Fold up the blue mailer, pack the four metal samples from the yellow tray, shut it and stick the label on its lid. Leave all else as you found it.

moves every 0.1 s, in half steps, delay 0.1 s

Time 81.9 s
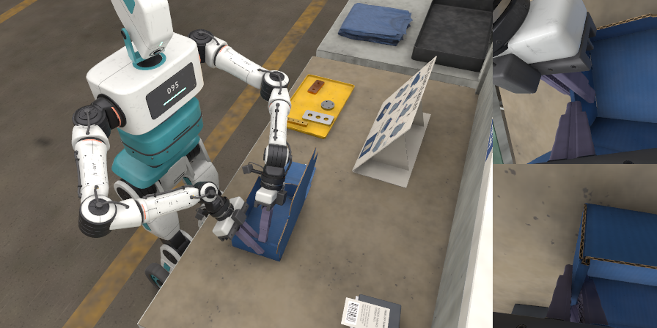C547 R494790429557579476539500592009e395712409 L494777429481587455534549580000e511716534

hold
hold
hold
hold
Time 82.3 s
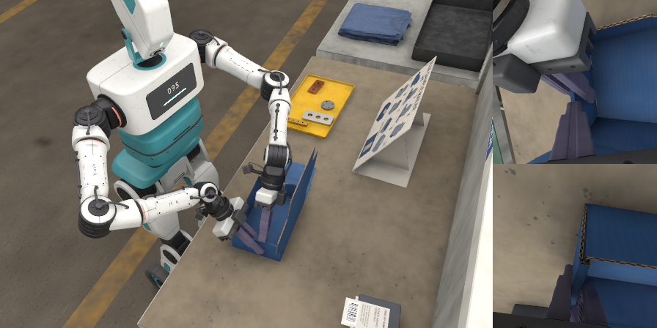C547 R494790429557579476539500592009e395712409 L494777429481587455535549580000e511716534

R502508500500500502515 L504546501
L504548501
hold
hold
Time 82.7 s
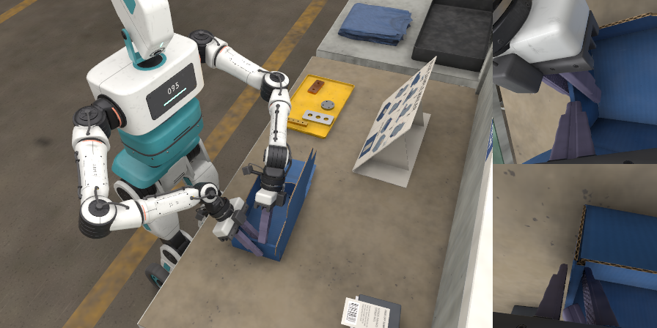C547 R494790430557579476539500592024e395712409 L494777429480587454534550579000e510716534

hold
L507544504
L507538504
L508528506
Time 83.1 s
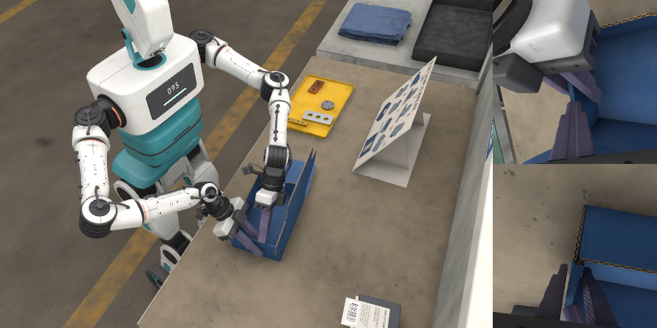C547 R494790430556579476539500592024e395712409 L494777429480587454534550579000e510716534

L505514505
L505498503
L504480499
R500500500 L501464506503500497500
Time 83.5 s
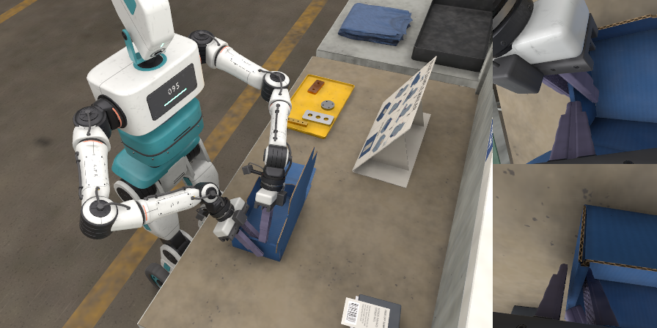C547 R494791429556579476539500592024e395712409 L495777429482588457535547581000e510714534

L509466545510500491500e521460520
L523476585519498485500
L529480602525498484500
R500500500 L527480605527498483500
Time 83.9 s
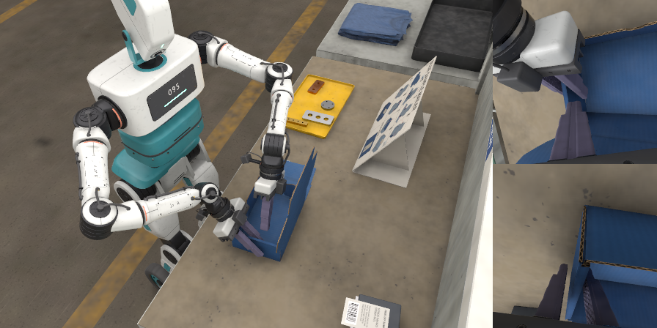C547 R494791429556579476539500592024e395712409 L498770442489593465537536585000e516706541

L525482605526498481500
L525480605526498481500
L524482593523498484500e515464536
L520486575520500489500e511470528
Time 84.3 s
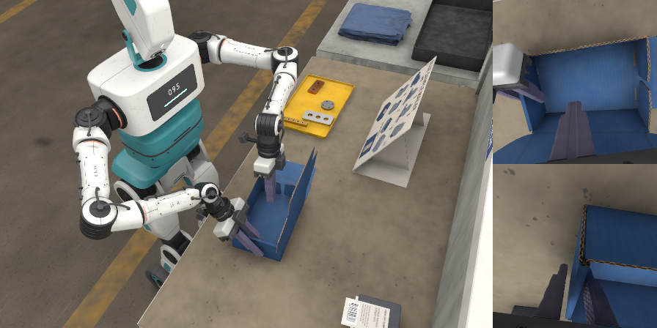C547 R494791429556579476539500592024e395712409 L504765466504599484539513591000e521698549

L511492545513500495500e502480510
Le501496504
hold
hold
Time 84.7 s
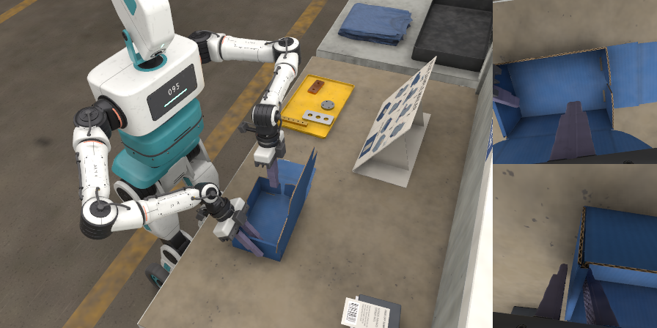C547 R494790429556579476539500592024e395712409 L506763472507599489540507592000e521696551

hold
hold
L498500500
L496498501
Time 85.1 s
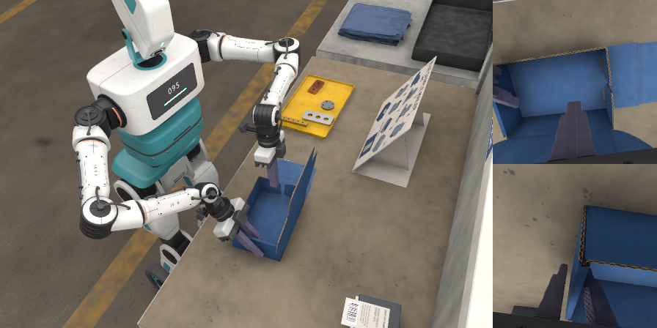C547 R494791429556579476539500592024e395712409 L505764472507599490540507592000e521696551

hold
hold
hold
R504498499500500500476 L514508534500502500540
R508496498 L530516567500504500540
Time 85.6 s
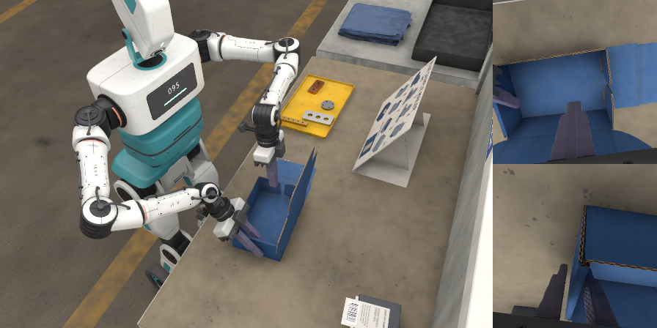C547 R494791429556579476539500592024e395712409 L505763472507599489540507591000e522696554

R508498500 L542520591500504502540
L547522600503506503540e520510600
L550524603503506503540e511508606
L547532602503506503540e504512602
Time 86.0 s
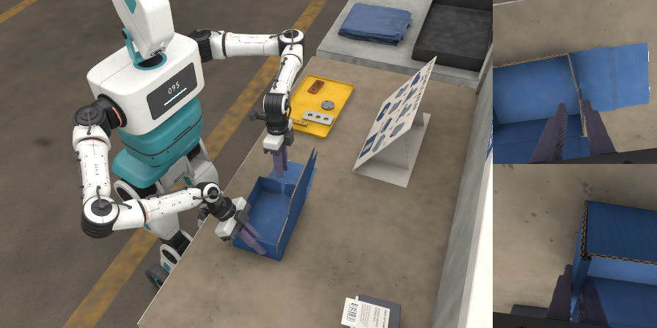C547 R495790429556579476539500592009e396712409 L515768493505599490543507590046e527699576

L540550589505504505540
L531568571506504507534
R500506500 L521580555508504508500
R500510498 L516572539508502506500
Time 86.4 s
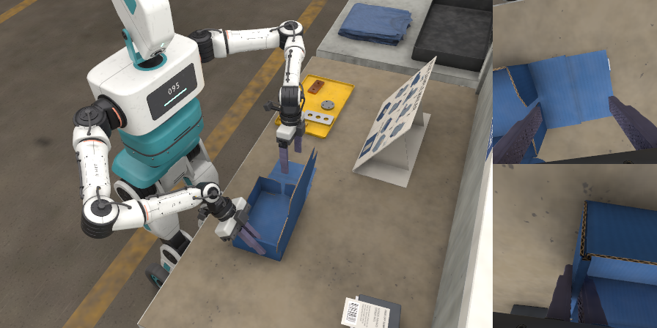C547 R495790429556579476539500592009e396712409 L523780511500600493546506588109e526705591

L509542520
L503514505
hold
hold
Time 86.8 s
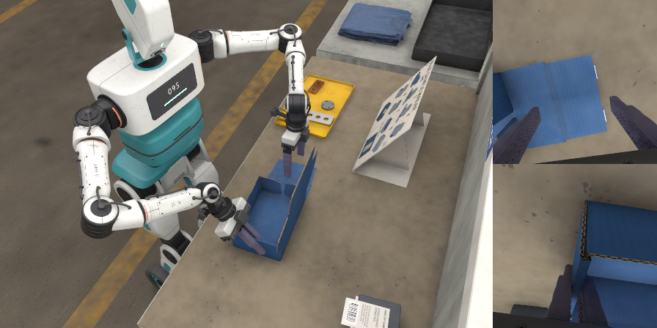C547 R495790429557579476539500592009e396712409 L525788515498600495547505588109e526707592

L502500500500500502500
hold
L500508498
L498524499
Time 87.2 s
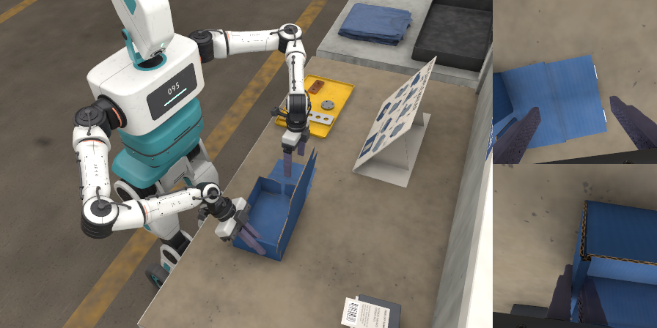C547 R495790429557579476539500592009e396712409 L525788515497600495547506588109e526707592

L500534498
L499534496
L499530496
L499522496
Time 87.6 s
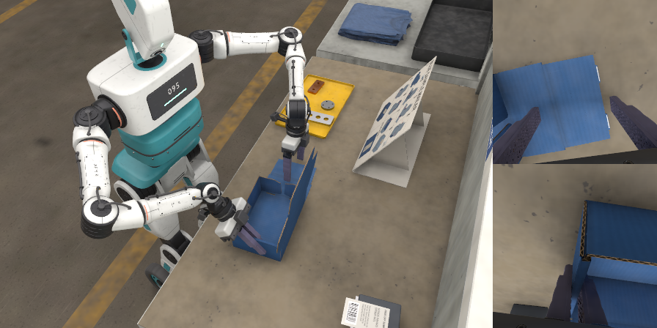C547 R495790429557579476539500592009e396712409 L524795514497600495547505588109e526711590

L499512494e502498489
L498504490
L494502485
R498512500 L493502481
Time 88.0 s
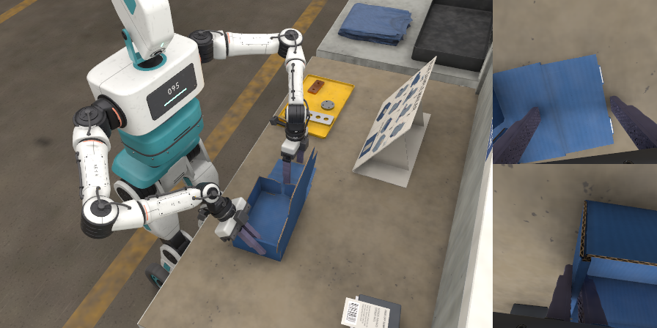C547 R495790429557579476539500592009e396712409 L524797513498600496546504588110e526710588

L494502485
R498512500500500502500 L495502487497502503500
L495500489494502499500
L495498489491502496500
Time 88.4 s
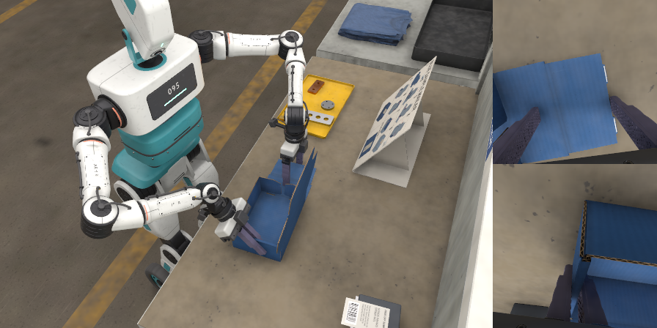C547 R495790429557579476539500592009e396712409 L523797512498600497546504589110e526711587

L496496491487502491500
L496496491484502485500
L496494491484502483500
L496494491484502483500
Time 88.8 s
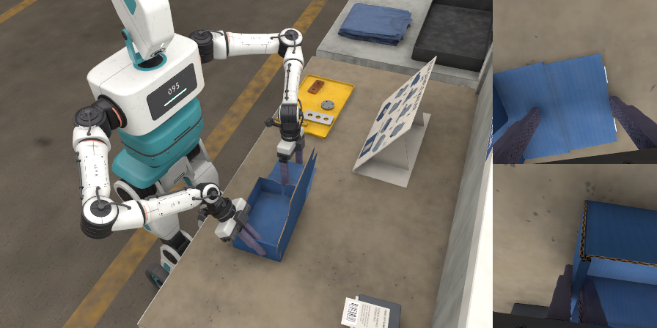C547 R495790428557578476539500592009e395712409 L523796512508599490547505588110e526710591

L496494493486502483500
L496494493486502485500
L498494490487500487500
L500494490487494489500
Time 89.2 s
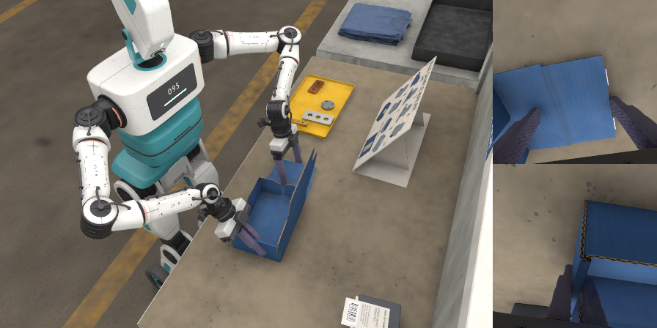C547 R495790428557578475539501592009e395712409 L523795512522595480548507588110e525711596

L503492489490486492500
L505494488493480496500
L503496489493484498500
L500496492496492499500
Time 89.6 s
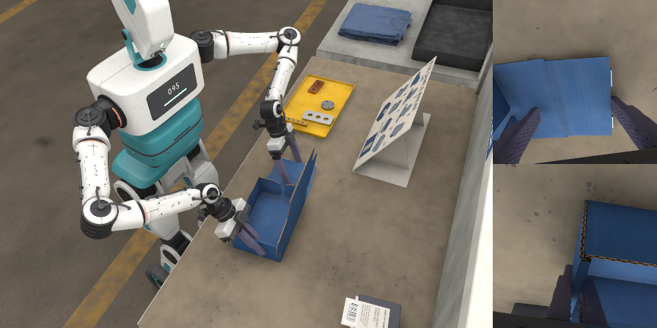C547 R495790428557578475539501592009e395712409 L525794511530593479537509592110e525713595

L498496492496498501500
L498498492
hold
L498496492496502501500
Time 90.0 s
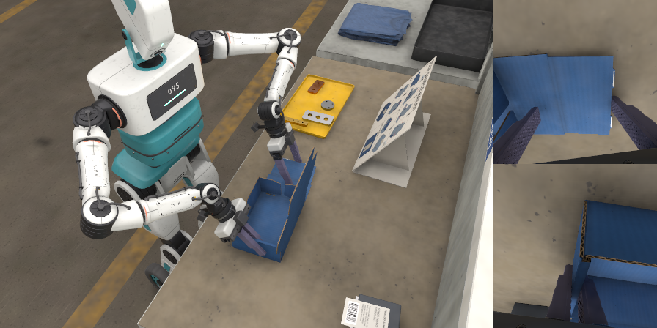C547 R495790428557578475539501592009e395712409 L525794511530593479536510593110e525713595

L498490492491502504500
L499484494487500505500
L499480494486500503500e494488528
L496478493486500503500
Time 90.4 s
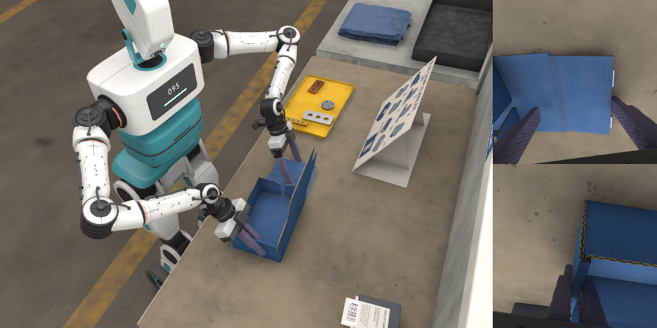C547 R495790428557578475539501592009e395712409 L525792511528592474536515592110e524712600

L498476492485500506500
L498474492487502505500
L498472492489502507500
L496470491490502509500
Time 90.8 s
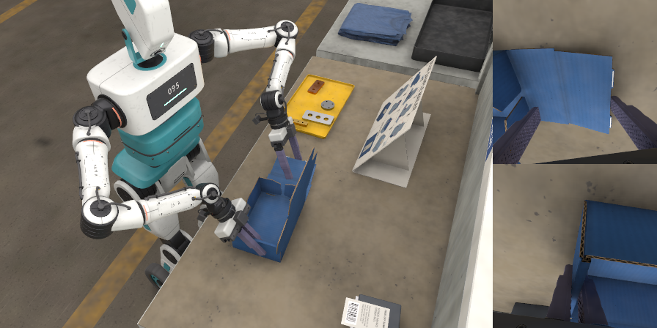C547 R495790428557578475539501592009e395712409 L524787510525591466536524590110e522710606

L496468491491502506500
L495464489492502508500
L494462485494502510500
L493460481497502511500
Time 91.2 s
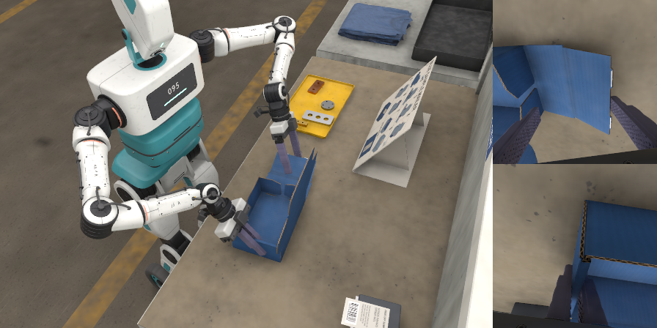C547 R495790428557578475539501592009e395712409 L524780509519590461535531588109e521707608

L491456478498502511500
L489454472497504511500
L488454466497504511500e509480477
L484458461499502506500e514478464
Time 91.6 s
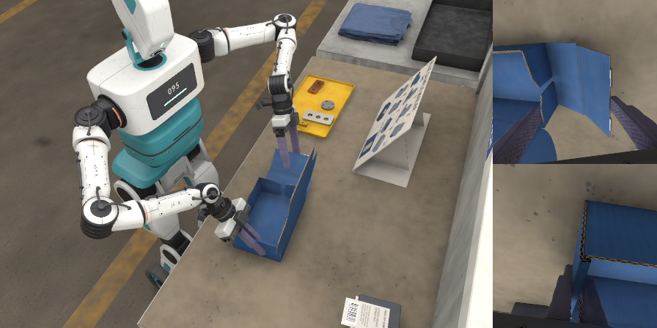C547 R495790428557578475539501592009e396712409 L521769503510591459534535587109e523703605

L481464455504502501500
L476472442513506501500
R497512505 L468480425522514505500
L463488416526514506500
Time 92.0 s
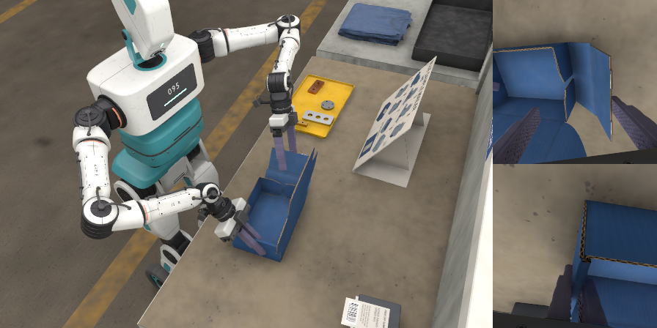C547 R495790428557578475539501592009e395713409 L517763493508594465537529588109e527699585

L463494416526506506500
L470496427522500505500e483482379
L478498442511500503500e481486414
L492498473504500501500
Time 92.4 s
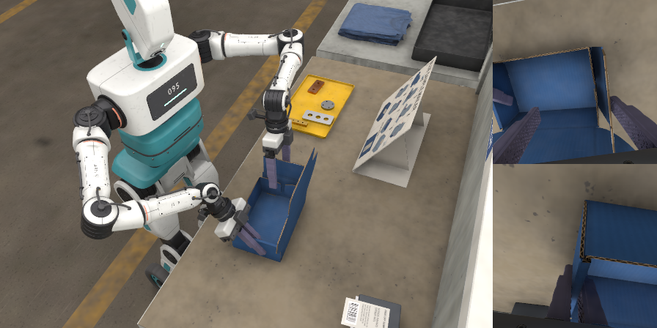C547 R495790428557578475539500592009e396713409 L509761476502599484540514591109e524695559

L510496516501500498500
L526496556504500499500
L536494582506498501500
L540496591508498500500
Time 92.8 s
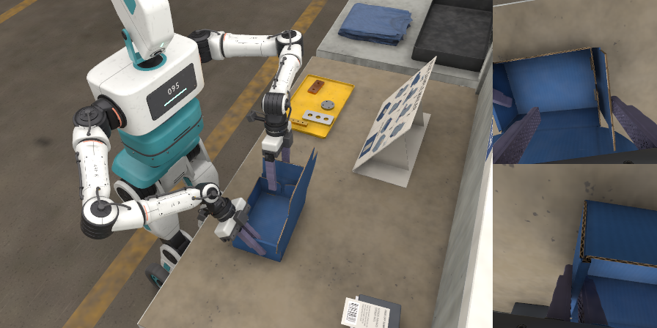C547 R495790429557578475539500592009e395713409 L512760482502599487540511591109e525695567

L541500595509500502500
L542504597509500504500e503498582
L542506597509500502500e498498579
L539504595509500502500e493498576
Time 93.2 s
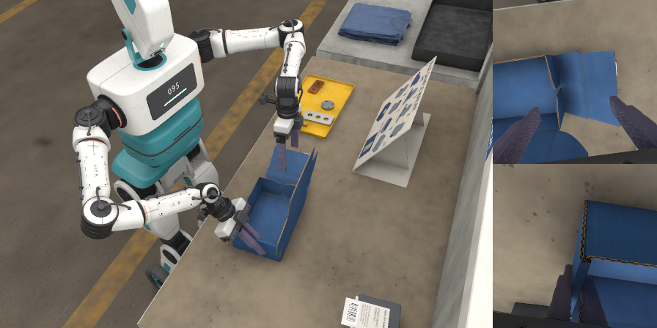C547 R495790429557578475539500592009e395712409 L521760503501600492539507592109e526695585

L540504597511500503500
L540502589509500502500
L533504578507500502500
L523504554506500501500
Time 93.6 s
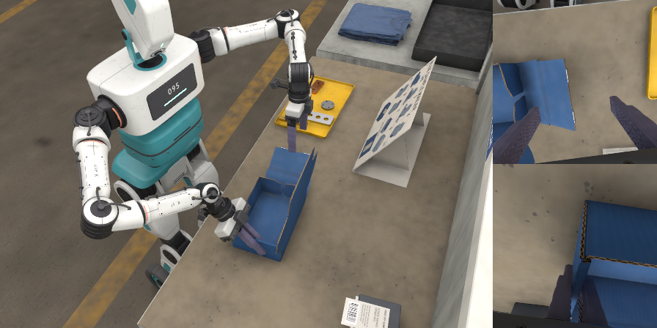C547 R495790429557578475539500592009e395713409 L530761523500600498539502592109e524696601

L511502522
L503500503
hold
hold
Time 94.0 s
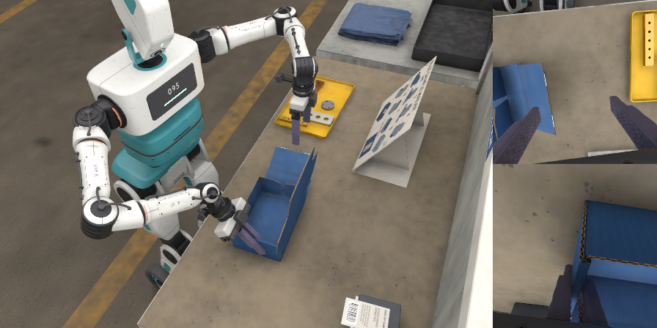C547 R495790429557578475539500592009e395713409 L532761529500600500539500592109e523696603

hold
hold
L503500497
hold
hold
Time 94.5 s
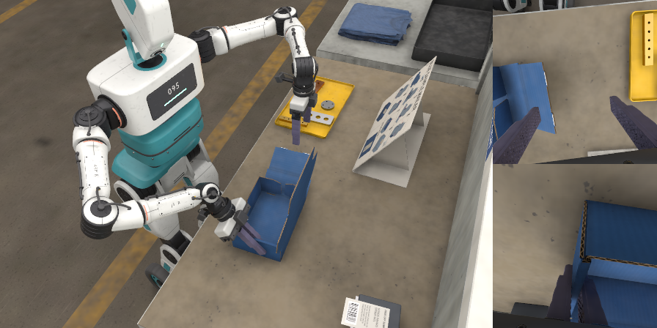C547 R495790429558578475539500592009e395713409 L532761528500600500539500592109e523696603

hold
L511536520500500500460
L519570537500500500460
L513572528500500502460
L501554504
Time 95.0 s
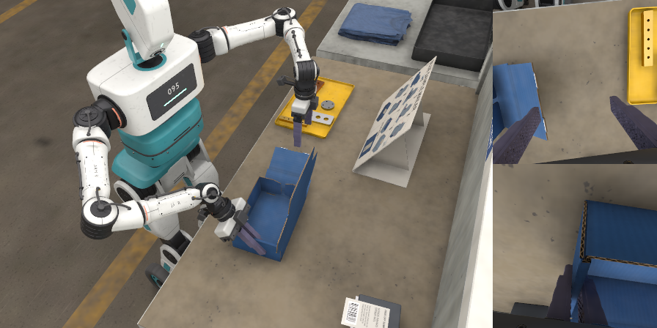C547 R495790429557578475539500592009e395713409 L534772533499600500539500592105e522701607

L492534477500500500460
L483516457500500498478e514500464
L475488438e516488445
L469466423500500500500e517482432
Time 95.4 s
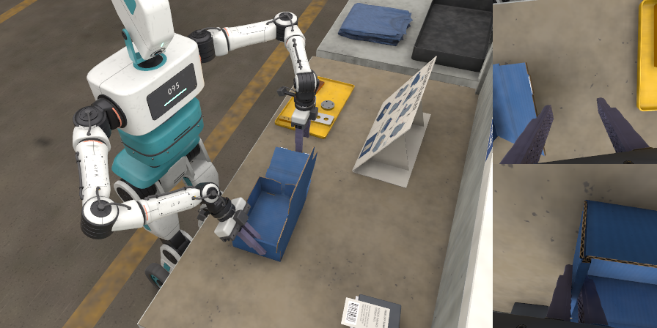C547 R495790429558578475539500592009e395713409 L532776527500600501539500592068e524701599

L462472412
L463490414
L467490422
L470488425
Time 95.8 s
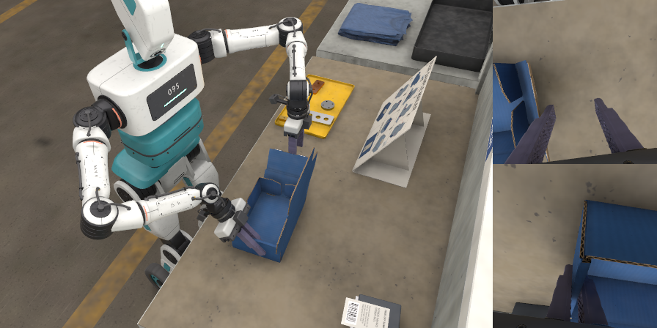C547 R495790428557578475539501592009e395713409 L523770508499600500539500592061e527699582

L471496431
L475504438
L479518445e494504440
L480528451e493506444
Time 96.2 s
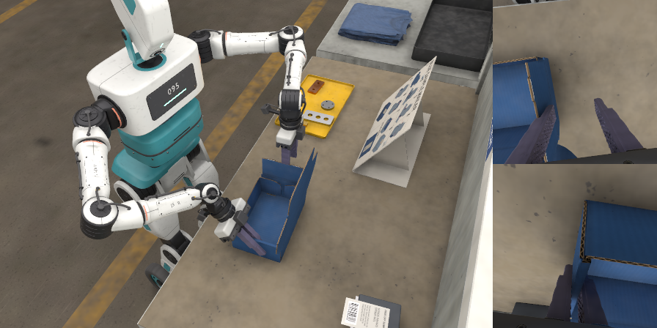C547 R495790428557578475539501592009e395713409 L518768495500600500539500592060e526698569

L479538447e490512449
L483536455
L484528459
L484528461
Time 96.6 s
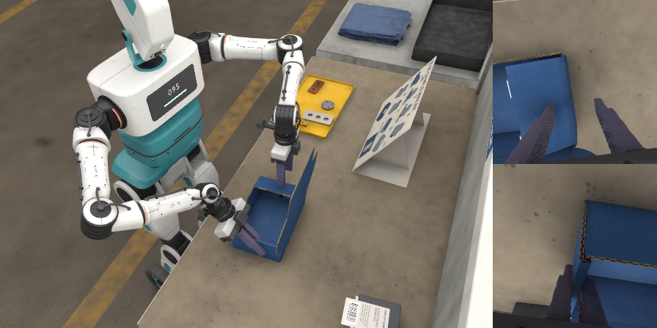C547 R495790428557578475539501592009e395713409 L514774485499600501539500592061e524701558

L490534474
L494534485
L499534494
L502532501
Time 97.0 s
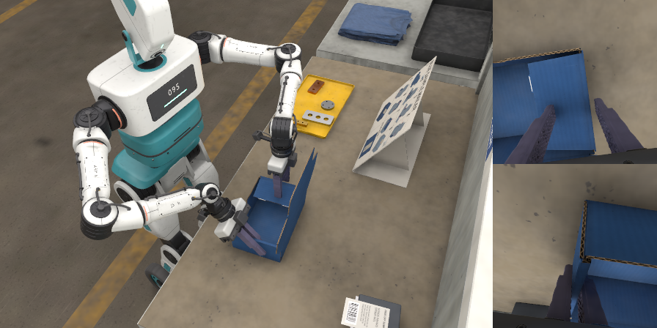C547 R495790428557578475539501592009e395713409 L512781480499600500539500592062e522705554

L507532511
L509532519
L512528524
L512524526500500498500
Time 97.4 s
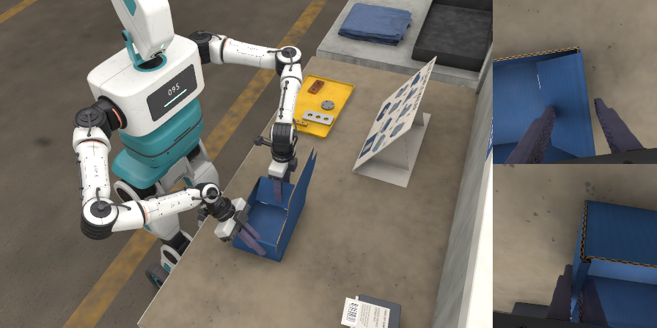C547 R495790428558578475539500592009e395713409 L513787483499600500539501592062e523708557

L511516518497500486500
L508508506492500475500e503488512
L506504499489500470500e501486506
L508504498488500466500
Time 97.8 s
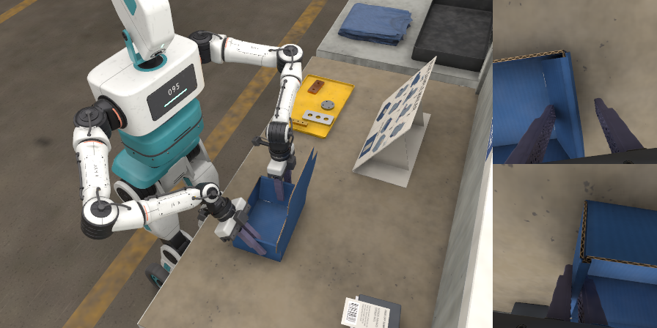C547 R495790429558578475539500592009e396712409 L514789486512599495540500592062e524706561

L510504498486500466500
L511502495486500466500
L512504497488500466500
L511504495488500466500e495504481
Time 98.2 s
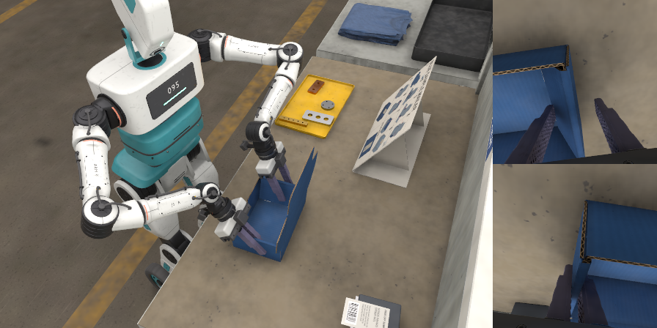C547 R495790429558578475540500592009e396712409 L516790485537591484540500592062e524707559

L511502495489500470500e495504481
L511500495490500474500e493508479
L508502498494500485500e495510489
Le500502498
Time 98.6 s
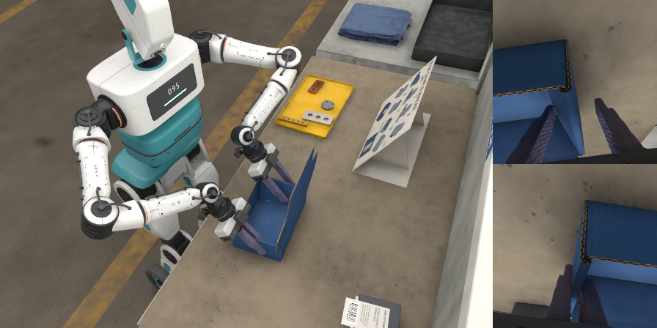C547 R495790429558578475540500592009e396713409 L518790484556579476540500592062e523708556

L502502500
hold
hold
L502502500500500500460
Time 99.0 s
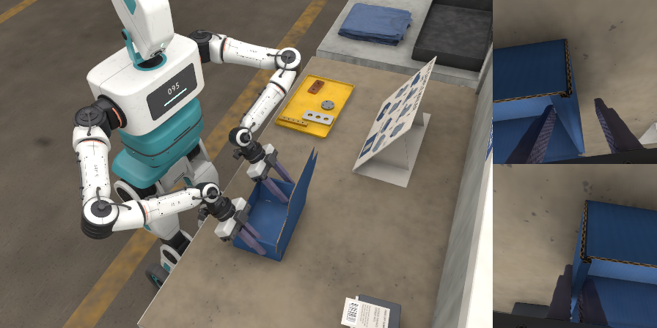C547 R495790429558578475540500592009e396713409 L518790484556579475540500592062e523708556

L502502500500500500460
L500502502500498500460
hold
hold
L502500500502500500466
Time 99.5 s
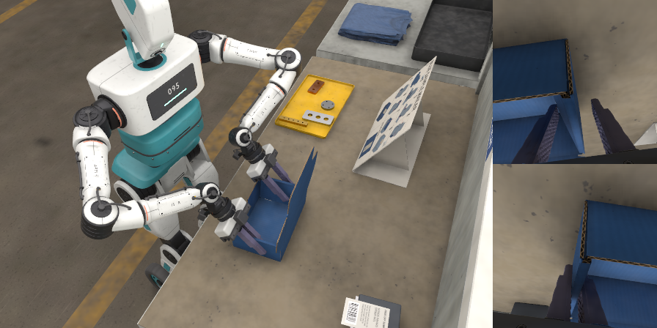C547 R496790429558578476539500592009e396713409 L518790483556579475539501592030e523708555

hold
hold
hold
hold
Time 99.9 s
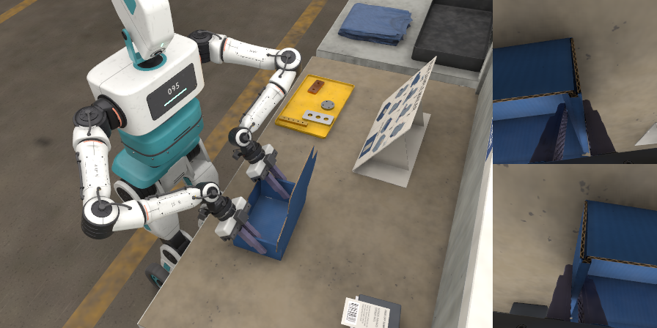C547 R496790429558578476539499592009e396713409 L518790483556579474539502592022e523708557

hold
hold
hold
R496512501501498504521 L500506498500500500497
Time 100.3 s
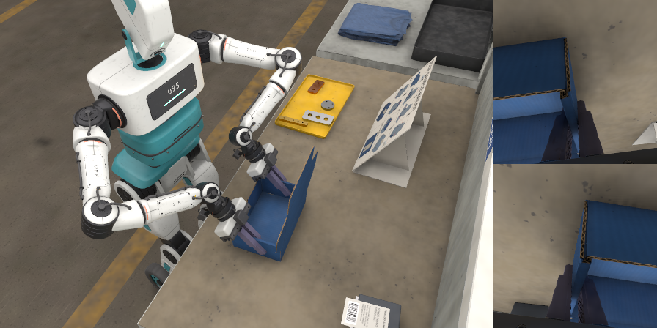C547 R495790429558578475539500592009e396713409 L518789484556579476539500592008e523708556

L501508498
L501512498
L501516498500502500500
L501520498
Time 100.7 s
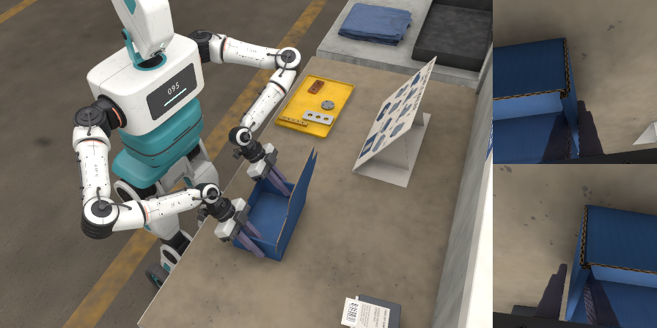C547 R495792429557579476539500592030e396713409 L518789484556579476539500592008e523708556

L501524498
R502496500 L501528498
R494468501
R485434508502500501500
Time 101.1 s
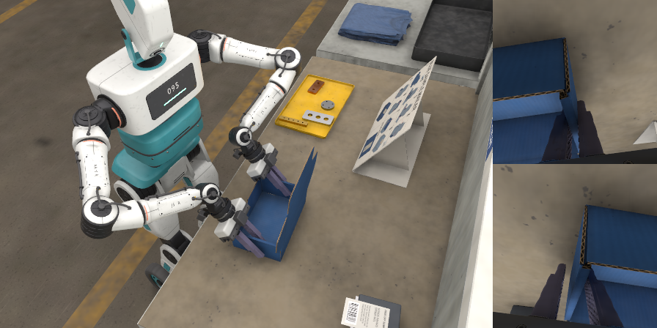C547 R494790429557579476539500592030e395711409 L518790484556579476540500592008e523708556

R486416518507498504500e484446492 L501526498500500502505
R493414532513496511500e499444496
R516432556530492524500e530468505
R538454581547488534500e563486516
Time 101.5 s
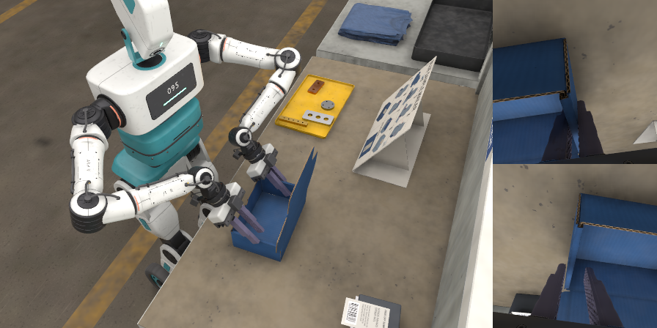C547 R493771437550586488536492593030e395702408 L518790484557579476540500592008e523709556

R546466588550486535500
R542470580544486530500
R527482551529492520500
R511496518512498507500
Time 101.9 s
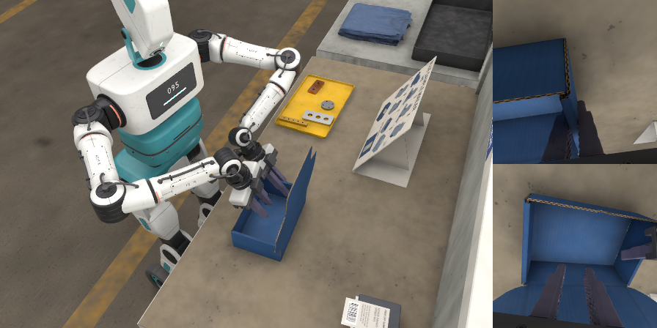C547 R500764453531593518532472591030e410701414 L518790484557579476540500592008e523708556

hold
hold
hold
hold
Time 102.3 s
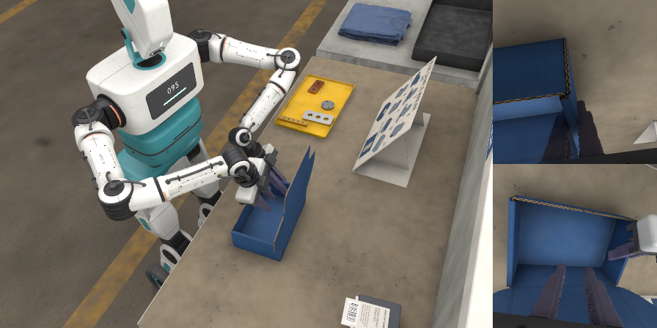C547 R501764454530593520532470590030e410701414 L518790484557579476540500592008e523708556

R503504497
R503506495
hold
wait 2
R519506528507500504470
